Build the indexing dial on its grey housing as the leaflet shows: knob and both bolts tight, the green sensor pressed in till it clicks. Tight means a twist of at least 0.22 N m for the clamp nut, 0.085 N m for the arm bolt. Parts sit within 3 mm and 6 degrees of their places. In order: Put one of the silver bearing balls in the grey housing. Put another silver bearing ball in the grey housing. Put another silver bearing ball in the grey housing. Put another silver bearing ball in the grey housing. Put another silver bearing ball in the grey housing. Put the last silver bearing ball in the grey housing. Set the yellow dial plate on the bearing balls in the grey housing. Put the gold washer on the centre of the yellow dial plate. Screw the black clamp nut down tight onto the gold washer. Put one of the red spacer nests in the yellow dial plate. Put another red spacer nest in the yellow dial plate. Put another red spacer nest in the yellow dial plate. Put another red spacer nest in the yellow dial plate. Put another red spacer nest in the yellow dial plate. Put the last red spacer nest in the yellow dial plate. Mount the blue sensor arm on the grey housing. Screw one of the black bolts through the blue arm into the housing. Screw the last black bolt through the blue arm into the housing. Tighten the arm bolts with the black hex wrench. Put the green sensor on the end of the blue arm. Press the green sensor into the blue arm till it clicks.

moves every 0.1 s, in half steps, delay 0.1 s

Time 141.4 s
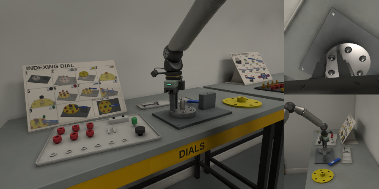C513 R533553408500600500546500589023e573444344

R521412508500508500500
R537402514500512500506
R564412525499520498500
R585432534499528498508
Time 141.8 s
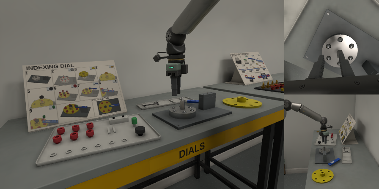C513 R539533411500600500552500586032e582437340

R599456540500534500500
R608474543500536500507
R611490545500536500500
R609498545500538500507
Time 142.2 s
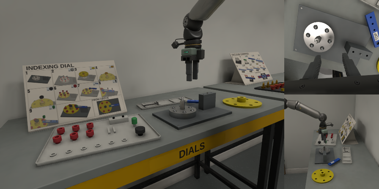C513 R561524420500600500572500569047e591434341

R608504543499538498500
R611510545499536498505
R611516545500536500500
R608524543500536500503
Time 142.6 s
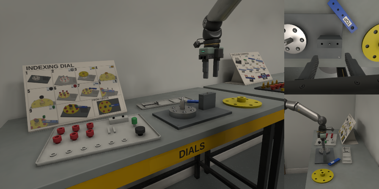C513 R586526431500600500589500546059e594435348

R607532544500536500500
R604540543500536500500
R602548541502534499500
R597556538501532498500
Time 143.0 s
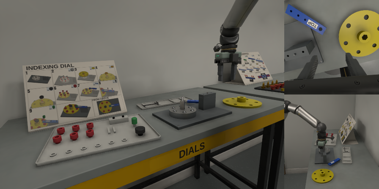C513 R609533440500600500598500520062e597441360

R587558535499530498500
R575554530500526500503
R556542521502518499500
R536528515502512499500
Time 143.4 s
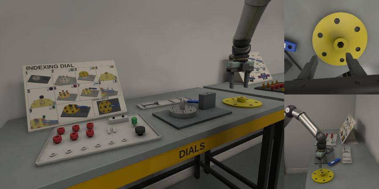C513 R625544447500600499600500501065e599447370

R517514508
hold
hold
hold
